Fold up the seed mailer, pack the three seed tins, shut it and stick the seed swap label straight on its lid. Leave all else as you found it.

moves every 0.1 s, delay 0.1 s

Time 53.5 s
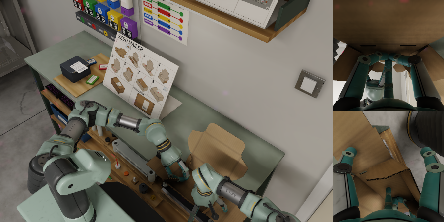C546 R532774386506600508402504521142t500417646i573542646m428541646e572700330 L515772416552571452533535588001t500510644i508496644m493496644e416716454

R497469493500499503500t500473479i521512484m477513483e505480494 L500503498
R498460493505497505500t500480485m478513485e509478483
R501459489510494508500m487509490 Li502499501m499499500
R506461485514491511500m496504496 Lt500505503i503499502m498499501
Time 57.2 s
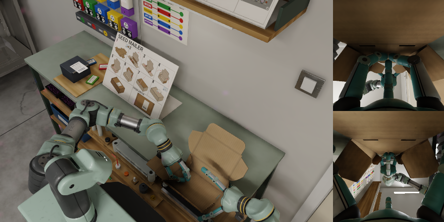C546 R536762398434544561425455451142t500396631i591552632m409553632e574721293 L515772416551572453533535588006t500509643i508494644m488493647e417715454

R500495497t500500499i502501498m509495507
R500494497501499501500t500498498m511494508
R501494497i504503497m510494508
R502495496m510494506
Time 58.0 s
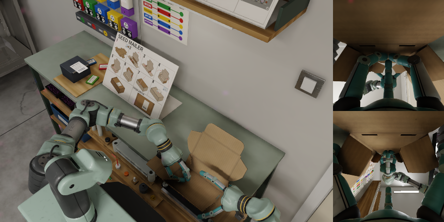C546 R537759396434543561426455451142t500397632i592553631m435537647e575720291 L515772416551572453533535588006t500509643i508494644m488493647e417715454

Rt500502501m503498500
R500497498t500507504i492495506m506497502
Rt500513507i484491511m515492503
R499498499t500517508i479488512m522487502
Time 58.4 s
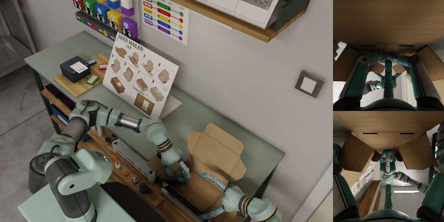C546 R538759395434543561426455451142t500399633i590552633m442534647e575720290 L515772416551572453533535588006t500509643i508494644m488493647e417715454

Rt500514507i484491509
Rt500516509i481489508m515491498
Rt500519509i479488508m513492495
R498500501t500524510i476486508m515491493
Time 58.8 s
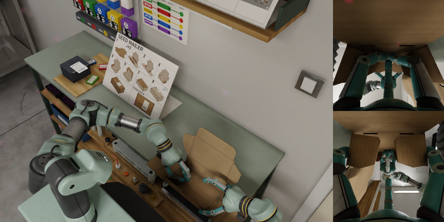C546 R538758395434543561425455451121t500416643i571541644m466520648e575720290 L515772416551572453533535588006t500509643i508494644m488493647e417715454

R498502500t500525505i476486506m514492493
R498504501500500500500t500524501i475484503m512493495
R497506501t500523500i475481502
R497506501t500516501i483481503m499501502
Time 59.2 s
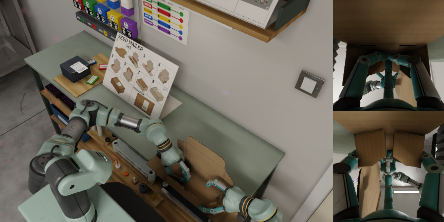C546 R538759395434544561425456451094t500430647i561543647m482510641e575720290 L515772416551572453533535588006t500509643i508494644m488493647e417715454

R497505500t500510501i489482503m492505504
Rt500507501i494483503m489507504
Rt500505502i496484503m489506503
Rt500504501i498486502m491505502
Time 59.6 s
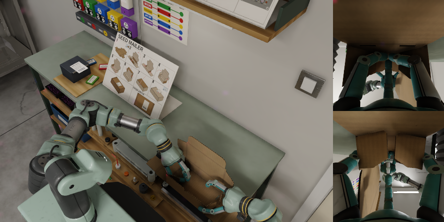C546 R538760395434544561425456451100t500429646i561544646m477514644e575720291 L515772416551572453532535588006t500509643i508494644m488493647e417715454

R497503500t500504501i499488502m493504501
Rt500504501i500491501m495503501 L500502499
Rt500503501m496502500 L499499500499501499500
Ri500492501 L496496504498502498500
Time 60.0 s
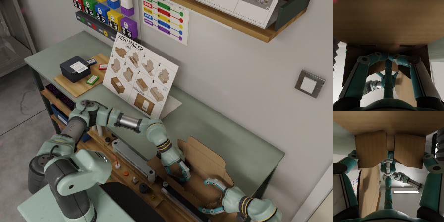C546 R538760395434544561425455451109t500427646i563543646m467519646e575720291 L515772416551572453533535588006t500509643i508494644m488493647e417715454

Rm498501500 L485494514497502497500
Rt500503501 L474494525497501497500
Ri500493502m499501501 L465494533497500497500
L462494534497499498500
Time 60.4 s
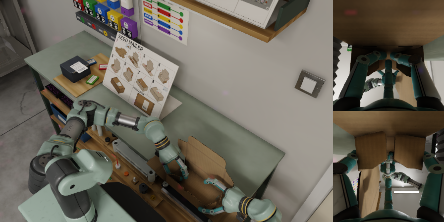C546 R538760396434544561425455451111t500426646i564542646m465520646e575720291 L511771420552569450535536586010t500513646i511493646m488493647e409715454

Rt500503501m499501500 L466492525495494501500t500508501i506496501m495497500
L472490512492488504500t500518502i515492501m486492501
L478489501489483507500t500522500i519489500m481489500
L480488497488480509500t500517500i516491500m484491500
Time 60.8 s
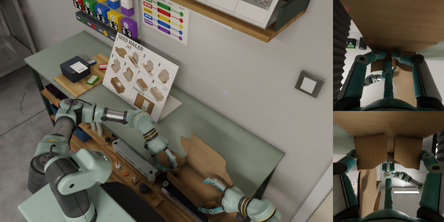C546 R538760396434544561425456451113t500426646i565541646m464521646e575721290 L501769428554567449531541586024t500521647i517490647m483490647e400714454

L481489496488480509500
L480489496488480509500
L480489496488480509500
L480489495488480509500
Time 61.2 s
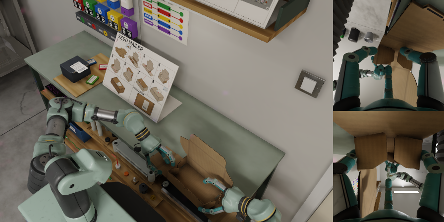C546 R538760396434544561425456451113t500426646i565541646m463521646e575721290 L495766427559566453507554584059t500538647i533481647m468482647e392711453

L481489495488480509500
L481488495488480509500
L481488496488479509500
L481489495488479509500
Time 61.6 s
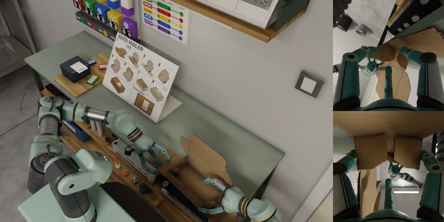C546 R538760396434544561425456451113t500426646i565541646m463521646e575721290 L488762426563566459480565574060t500538647i533481647m467481647e382707451

L480491495488480509500
L480494495488480509500
L482500497488480509500
L485507498488480509500
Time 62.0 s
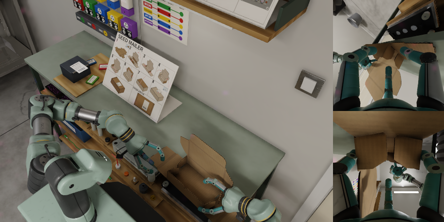C546 R538760396434544561425456451113t500426646i565541646m463521646e575721290 L482760425565567464458570558060t500538647i533481647m467481647e375704449

L490513499488480509500e495499498
L494517500488481509500
L498519501490484508500
L500520501493488506500
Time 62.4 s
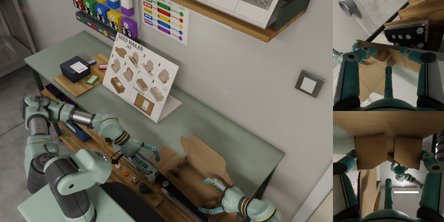C546 R538760396434544561425456451113t500426646i565541646m463521646e575721291 L479764425565570469441572537060t500538647i533481647m467481647e373705449

L500520501
L501519502
L506514506
L512507512
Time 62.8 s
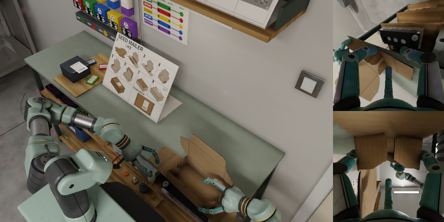C546 R538760396434544561425455451113t500426646i565541646m463521646e575721291 L479770426565571471435571529060t500538647i533481647m467481647e374707449

L516502516
L517499517
L512498512
L507498507
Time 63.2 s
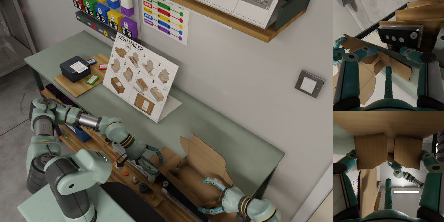C546 R538760396434544561425455451113t500426646i565541646m463521646e575721291 L484772431565571471435571529060t500538647i533481647m467481647e379709450

L502498502
hold
hold
hold
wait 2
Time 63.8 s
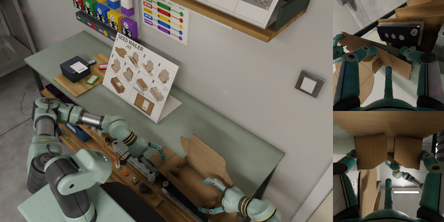C546 R538760396434544561425455451113t500426646i565541646m463521646e575721291 L485772432565571471435571529060t500538647i533481647m467481647e380709450

L499499498
hold
hold
L499499499
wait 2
L500485499
L500472499
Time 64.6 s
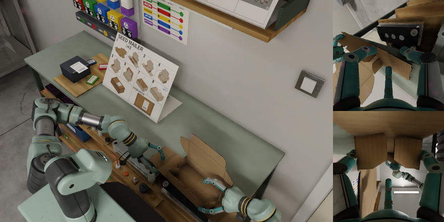C546 R538760396434544561425455451113t500426646i565541646m463521646e575721291 L485772432565571471435571529060t500538647i533481647m467481647e380709450

L503461499499501499500
L505461498499504498500
L508466498498506496500
L510471498497508494500
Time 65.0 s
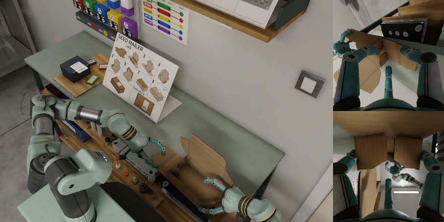C546 R538760396434544561425456451113t500426646i565541646m463521646e575721291 L486762432565570470437572529060t500538647i533481647m467481647e379706451

L511476498496508492500
L512478499495509491500
L514480499494511491500
L517481499493513491500
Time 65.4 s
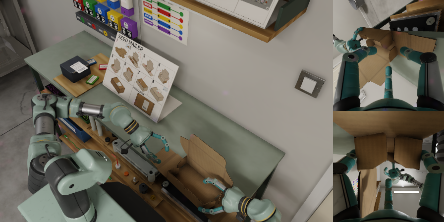C546 R538760396434544561425455451113t500426646i565541646m463521646e575721291 L490754432567563461445578532060t500538647i533481647m467481647e380705451

L520481499493514490500
L521482499493514490500
L519484497492511489500
L517487494491509488500
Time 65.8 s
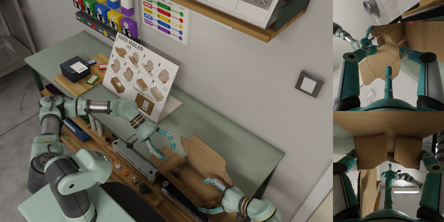C546 R538760396434544561425455451113t500426646i565541646m463521646e575721291 L496748431566553446459585533060t500538647i533481647m467481647e386708453

L515490492490506488500
L515492491489505487500
L516495488487503486500
L516498486486502485500
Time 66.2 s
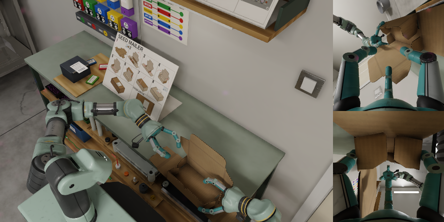C546 R538760396434544561425455451113t500426646i565541646m463521646e575721290 L502744429568534435475594524060t500538647i533481647m467481647e393716452

L517501484488500487500
L516503483491500490500
L516505484
L514508485498500498500t500495500i496502500m504502500
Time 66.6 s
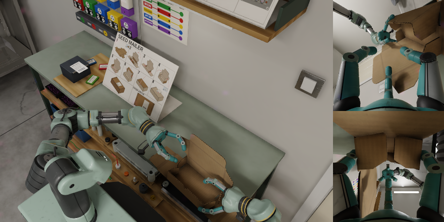C546 R538760396434544561425455451113t500426646i565541646m463521646e575721290 L507745424571518432487598513060t500538647i533481647m467481647e397725449

L508509490505500505500i495503500m505502500
L502510496510500511500t500494500m505502500
L497508501515500516500t500496500i496503500m504502500
Rt500503501i499496501 L495509504517500517500t500494498i494504498m506504498
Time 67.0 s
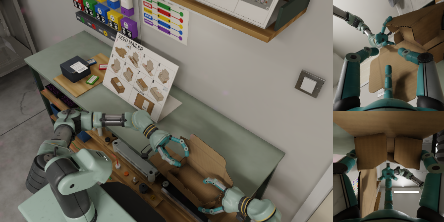C546 R538760396434544561425455451113t500426646i565541646m463521646e575721290 L509748421569529433479596520048t500532647i528484647m472484647e399722451

Rt500501500i500499500 L494511505515499515500t500496500i497502500m503502500e507466513
Rt500499500i501500500m499500500 L494514505513499513500t500496500i496502500m504502500e506475509
Rt500498500i502501500m498501500 L493516506511499511500t500497501i497501501m503502501
Rt500497500i503501500m496502500 L493517505510500510500t500495499i493504498m507504498
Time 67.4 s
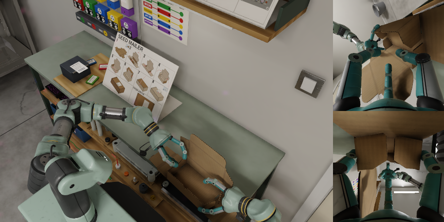C546 R538761395434544561425455451116t500424646i566543646m463521646e575721290 L507754423563549440464587534037t500526647i523487646m477487647e400713454

Rt500496500i504501500m496503500 L495518503510501511500t500487495i483509493m517510493
Rt500496501i511503496m482510501 L498518499511501512500t500500501i500500501m499500500
Rt500494500i515504492m474515500 L502513497514500514500t500504501i505497502m495497502
R499499499t500494499i514503492m475515500 L503507495515500516500t500508503
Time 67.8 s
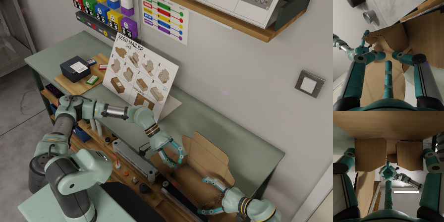C546 R538761395434544561425455451134t500418646i574546644m451528648e575721290 L506759424557561445456579542021t500519645i516491645m484491644e403710455

Rt500497499i505501497 L504503495516500517500t500506502
Ri497498502 L503502495517500517500t500506502
Rt500502501i493496505 L503502495517500517500t500507502
Rt500502501i492496505 L503503495517500517500
